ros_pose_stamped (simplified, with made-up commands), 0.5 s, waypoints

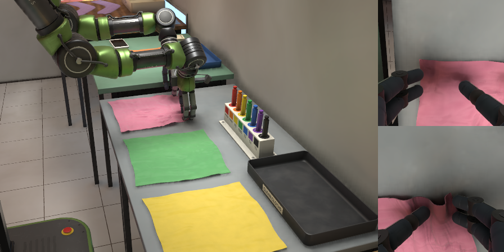R 591 -71 17, 0 -1 -100, -1 -100 1, 28, tips 0 -23 145, 12 23 147, -12 21 146. L 587 86 43, 0 0 -100, 0 -100 0, 45, tips 0 32 145, 12 -30 147, -12 -30 146. Base. Camera 217 -1310 634, 26 85 -46, 95 -30 0
right_pose: {position: {x: 0.5911, y: -0.0713, z: 0.0166}, orientation: {x: 1.000, y: -0.004, z: 0.002, w: 0.006}}
right_gripper: {position: 0.0276}
right_thumb: {thumb_x: 0.0000, thumb_y: -0.0226, thumb_z: 0.1447}
right_index: {index_x: 0.0115, index_y: 0.0230, index_z: 0.1467}
right_middle: {middle_x: -0.0115, middle_y: 0.0213, middle_z: 0.1460}
left_pose: {position: {x: 0.5866, y: 0.0857, z: 0.0434}, orientation: {x: -1.000, y: 0.002, z: -0.002, w: 0.002}}
left_gripper: {position: 0.0450}
left_thumb: {thumb_x: 0.0000, thumb_y: 0.0317, thumb_z: 0.1455}
left_index: {index_x: 0.0115, index_y: -0.0305, index_z: 0.1465}
left_middle: {middle_x: -0.0115, middle_y: -0.0302, middle_z: 0.1463}
base: {forward: 0.0000, left: 0.0000, turn_left: 0.000}

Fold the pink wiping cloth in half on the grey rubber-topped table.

right_pose: {position: {x: 0.5905, y: -0.0715, z: 0.0126}, orientation: {x: 1.000, y: -0.006, z: 0.000, w: 0.009}}
right_gripper: {position: 0.0278}
right_thumb: {thumb_x: 0.0000, thumb_y: -0.0206, thumb_z: 0.1449}
right_index: {index_x: 0.0115, index_y: 0.0203, index_z: 0.1457}
right_middle: {middle_x: -0.0115, middle_y: 0.0216, middle_z: 0.1461}
left_pose: {position: {x: 0.5868, y: 0.0861, z: 0.0432}, orientation: {x: -1.000, y: -0.002, z: 0.000, w: 0.002}}
left_gripper: {position: 0.0461}
left_thumb: {thumb_x: 0.0000, thumb_y: 0.0321, thumb_z: 0.1457}
left_index: {index_x: 0.0115, index_y: -0.0306, index_z: 0.1464}
left_middle: {middle_x: -0.0115, middle_y: -0.0303, middle_z: 0.1462}
base: {forward: 0.0001, left: -0.0007, turn_left: 0.000}
